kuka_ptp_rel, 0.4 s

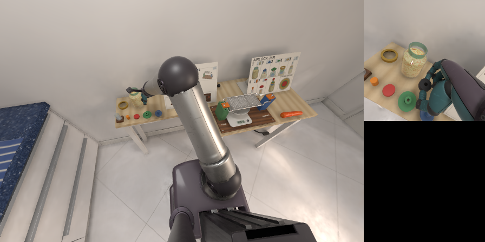R joints -33 43 -4 89 17 9 10, 591 349 149, -5 27 -96, 98 19 0, 14, tips 17 27 106, 17 66 108, 6 45 62, -10 42 56, -22 42 51. Torso joints 696. Base. Camera 11 153 777, 53 -6 -84, -10 -99 0

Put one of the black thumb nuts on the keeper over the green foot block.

GRIP(0.0)
SET_base({forward 12.0, left -69.2, turn_left -0.01})
